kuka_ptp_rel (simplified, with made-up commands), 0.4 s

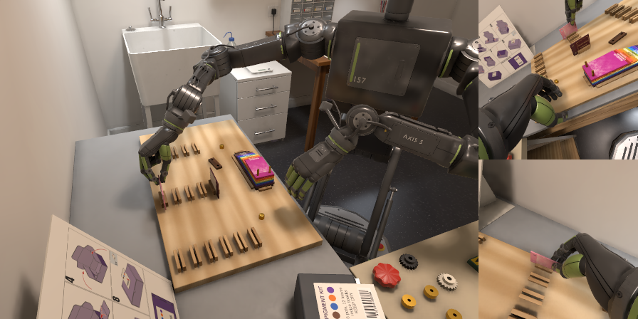R joints 52 65 -55 90 45 -59 76, 581 -432 82, 23 22 -95, 75 -66 3, 0, tips 15 41 124, 23 54 125, 5 54 125, -10 40 59, -21 40 53. L joints 68 18 -78 107 48 -70 52, 430 -89 88, -9 -11 -99, -80 61 0, 35, tips 15 -22 125, 21 -71 125, 4 -72 126, -12 -73 122, -27 -75 109. Torso joints 388. Base. Camera 1046 66 618, -71 -39 -59, -48 88 0

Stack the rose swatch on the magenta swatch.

R: PTP_REL {A1 6.31, A2 0.10, A3 2.83, A4 1.47, A5 9.07, A6 -11.94, A7 -4.29}
R: SET_ring({ring_x -0.4, ring_y 0.8, ring_z -1.0})
R: SET_little({little_x -0.3, little_y 0.8, little_z -1.0})
L: GRIP(35.1)
